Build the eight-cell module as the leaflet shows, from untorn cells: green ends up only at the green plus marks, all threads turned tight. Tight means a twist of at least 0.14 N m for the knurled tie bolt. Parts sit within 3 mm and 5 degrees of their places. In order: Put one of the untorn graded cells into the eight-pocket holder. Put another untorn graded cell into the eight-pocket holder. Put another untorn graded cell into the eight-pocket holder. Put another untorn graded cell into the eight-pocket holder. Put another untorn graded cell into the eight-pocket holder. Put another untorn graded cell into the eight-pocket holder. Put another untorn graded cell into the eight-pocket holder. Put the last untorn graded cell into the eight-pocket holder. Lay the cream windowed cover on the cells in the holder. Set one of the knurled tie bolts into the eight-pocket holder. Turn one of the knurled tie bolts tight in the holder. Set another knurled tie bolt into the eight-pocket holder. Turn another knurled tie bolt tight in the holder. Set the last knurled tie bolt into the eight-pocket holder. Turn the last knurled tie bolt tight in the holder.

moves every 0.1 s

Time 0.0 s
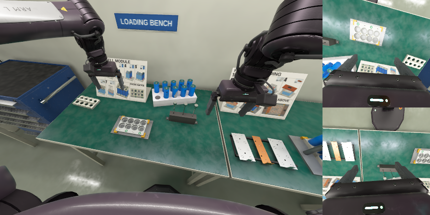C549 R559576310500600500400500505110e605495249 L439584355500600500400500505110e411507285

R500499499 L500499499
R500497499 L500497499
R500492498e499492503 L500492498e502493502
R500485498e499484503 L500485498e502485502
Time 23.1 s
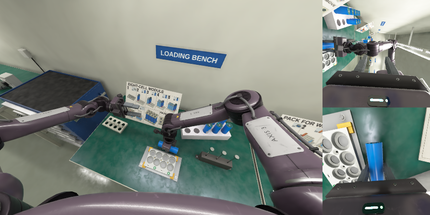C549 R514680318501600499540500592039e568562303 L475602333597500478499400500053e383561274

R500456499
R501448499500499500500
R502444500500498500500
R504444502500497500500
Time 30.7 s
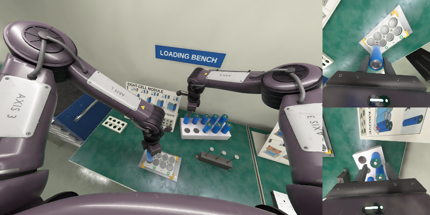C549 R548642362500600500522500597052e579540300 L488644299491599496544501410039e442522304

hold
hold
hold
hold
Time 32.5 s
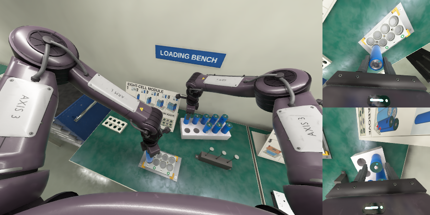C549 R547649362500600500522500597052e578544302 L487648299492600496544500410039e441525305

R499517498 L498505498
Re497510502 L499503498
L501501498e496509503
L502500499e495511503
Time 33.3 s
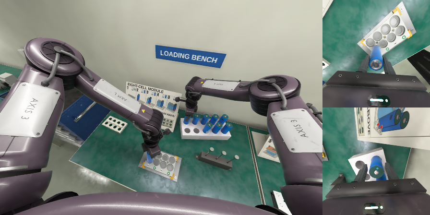C549 R547654361500600500522500597052e577548302 L487651299492600496544500410039e440530307

R500499498 L495502496503500495500
L494502496502500495500e479507499
L495501496502500496500e477510500
L495501497502500497500e482509499
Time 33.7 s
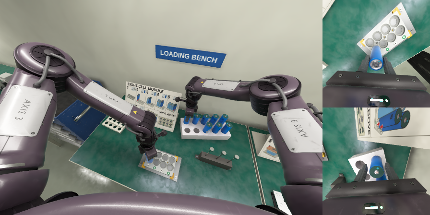C549 R547654361500600500522500597052e578548302 L485653298499600500544500410039e432532307

Le491506500
hold
L499501498500500500500
hold
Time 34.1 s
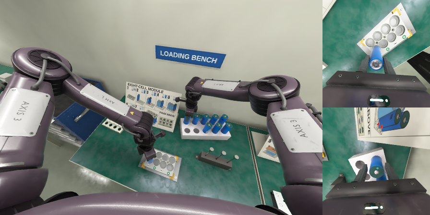C549 R547654361500600500522500597052e577549302 L485653298501600501544500410039e430534307

R500499498500500500460 L499501499500500500513
R500499498500500500460
R500499499500500500460
hold
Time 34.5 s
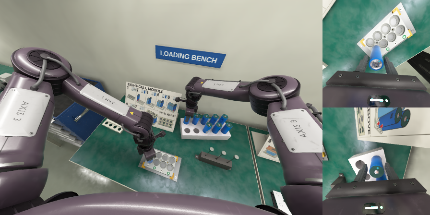C549 R547654362500600500522500597052e577549302 L484653298500600500544500410052e430534307

hold
R500499498500500500460 L500499498
R500498498500500500490 L500498498
R500484498500500500490 L500484499e488499497
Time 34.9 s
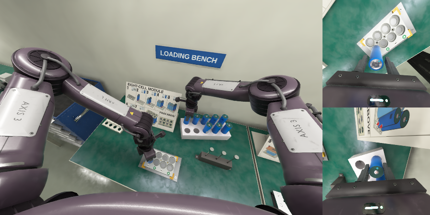C549 R547654361500600500522500597039e577548302 L485653298501600500544500410052e430534306

R500466498500500500490 L500467499500499499500e480491492
R499451498 L502458502495497494500
R498446496500502501500 L504458507490494488500
R495450490499513506500 L506466512486490483500
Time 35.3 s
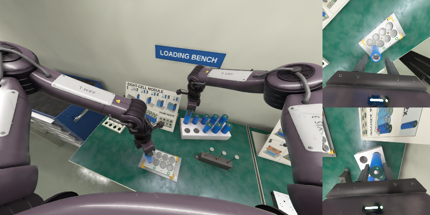C549 R547636361499600500524500597039e581538300 L486637300510599494548489413052e415528300

R492460482498525511500 L507475515483488479500
R491473477498533515500 L509480516482488478500
R491483476497537517500 L509480515482488478500
R491487475496536519500 L509480514483488478500
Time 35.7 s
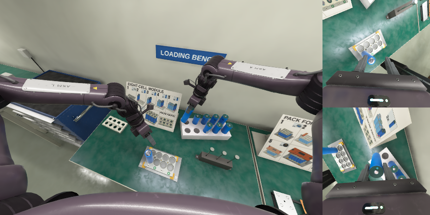C549 R543624352479598502563512577039e600538290 L489627307544586473553452430052e398535291

R490487475495533521500 L509479515483488478500
R489486476493528523500 L508479515482488478500
R489486477491523525500 L507479516482488477500
R489486478491521527500 L506478517483488477500
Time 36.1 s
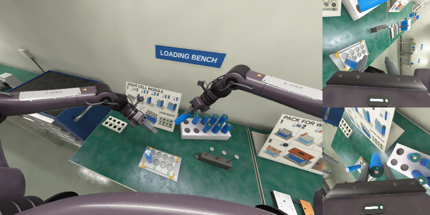C549 R539618343449586508580543541039e617547276 L493618315574557465541420457052e390546285

R489486478491520527500e527519462 L506477518483488478500
R490485478492517528500e523516461 L506476519482488478500
R490484478493514529500e519515462 L505476519482488478500
R490484478493510529500e513514464 L504479518484489480500
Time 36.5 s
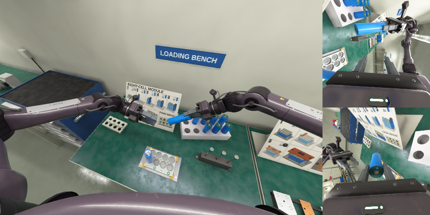C549 R534613334422560516562577514039e628554257 L495608323593520470516402486052e386559281

R491484479495506530500e509511471 L503481516487490483500
R492484480496504531500 L502487510492493489500
R492484479496504530500
R494485481496503527500 L501498500499499499500
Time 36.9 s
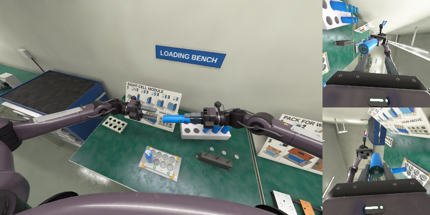C549 R530606325404521520522597503039e631559246 L496602329597501478501400499052e386567278

R496487483497503523500 L501499499
R498491489499502514500
R499496495500500506500
hold
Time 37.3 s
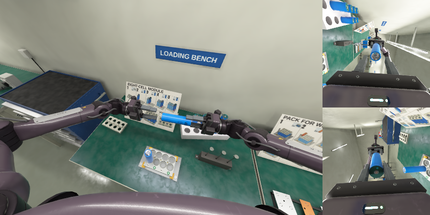C549 R530603321402500522501600500039e631561244 L496602329598501478501400500052e386567278

hold
R499498499
hold
hold
hold
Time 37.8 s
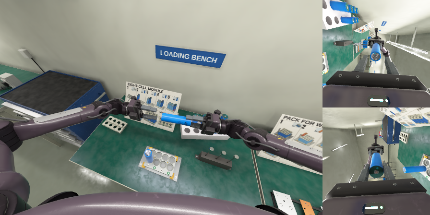C549 R529603321402501522501600500039e631561244 L496602329598501478501400500052e386567278

hold
hold
hold
L500500498
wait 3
L513500495500500499500
L526501491
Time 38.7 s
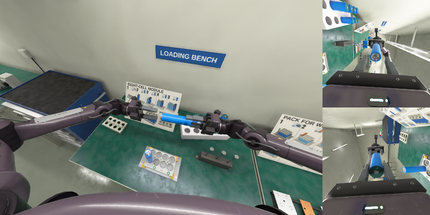C549 R530603321402501522501600500039e631561244 L498603328598500478500400500052e387568279

L530501490
L527500491
L516499494
L504499497
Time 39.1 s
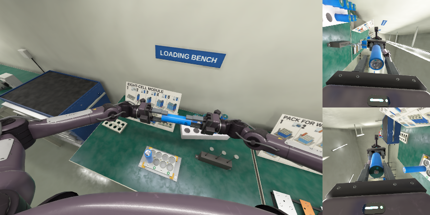C549 R529603321402500522500600500039e631561243 L509603325598500478500400500052e390570282

hold
hold
hold
hold
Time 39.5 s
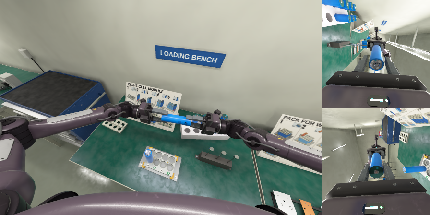C549 R529603321402501522501600500039e631561244 L509603325598500478500400500052e391570282

L500500499500500499460
L500499499500500499460
L499499499500500500460
hold
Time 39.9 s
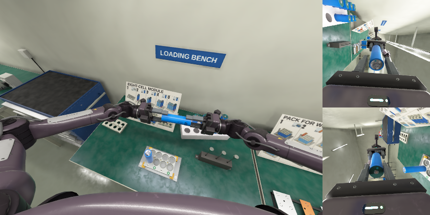C549 R529603321402500522501600500039e631561243 L509603325598499478499400500051e391571282

hold
L500499498500500500460
L500500498500500500490
L499500498500500500490
L499499498500500500490
hold
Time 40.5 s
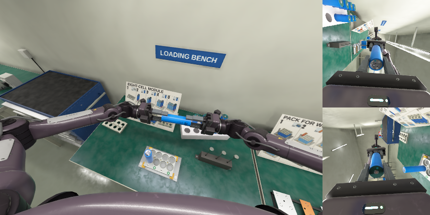C549 R529603321402501522501600500039e631561243 L509603325598499478499400500040e390571282

hold
hold
L500500499
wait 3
R499498498501500501513
hold
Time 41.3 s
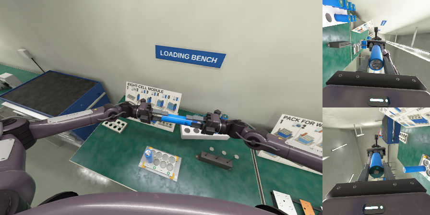C549 R530603321402501522501600500039e631561243 L509603325598499478499400500040e391571282

hold
R499498499
hold
hold
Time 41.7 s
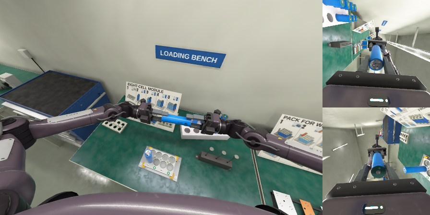C549 R529602321402500522500600501052e631561244 L509604325598500478500400500040e391570282

R509500497499501500500
R525500493
R533506498496503495500 L494500498502501502500
R529516512490507487500 L484506497505504506500e498484504
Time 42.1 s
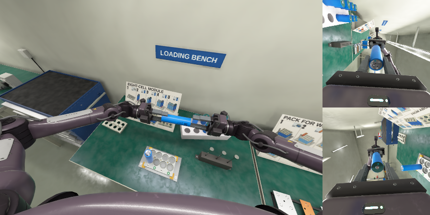C549 R538604320403504524503600497052e632558238 L508604325597502478502400499040e390569282

R521522524485510481500 L482512495509507511500
R515524528483511479500 L490518493513510517500
R512525527483512478500 L496521490515513520500
R513524526483512478500 L498522489515514521500
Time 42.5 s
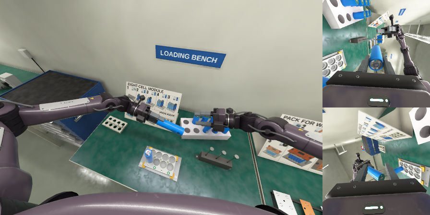C549 R547614332414539534530591471052e632556240 L504612322589531467525406479040e393556288

R513523524483511478500 L498521489515513522500
R513522522483511478500e491501538 L497520489515513522500
R513521521484512478500e488498543 L495519490515513521500
R513522522483512477500 L494519491515513521500
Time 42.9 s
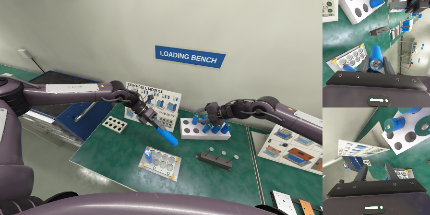C549 R551624341435568533547571446052e628557254 L502621319568563462546424455040e402542296

R513522522483512477500 L493518492515513521500
R513521521483512478500 L493517493515513521500
R514521521483512478500 L493517493515513521500
R514520521483512478500 L494517493515513521500
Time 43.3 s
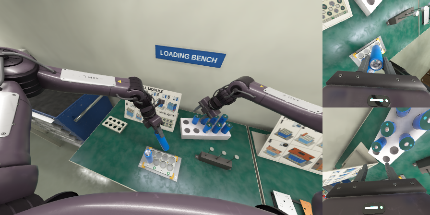C549 R559634353472594519552532421052e616555276 L500631315530591472555460427040e418530302

R513519519484511479500e443491555 L493518492515513522500e553480509
R511517517486509482500e440489548 L491519492516513522500
R508510512490506487500e449491534 L487520490513510518500
R503503504496503494500e473496517 L481521487508506511500
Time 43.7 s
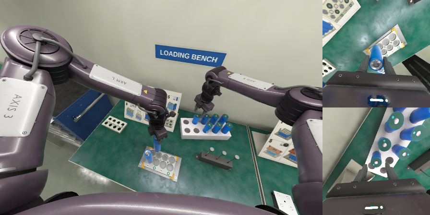C549 R564640361498600500545501411052e594550295 L495639312495600492547495412040e440524304

R499499499 L482515489503503505500
L490506494501501502500
hold
hold
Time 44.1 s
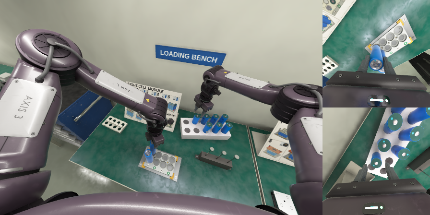C549 R564641361500600500544500410052e593550296 L491644310490599496544500410040e442526306

L500498499
hold
hold
hold
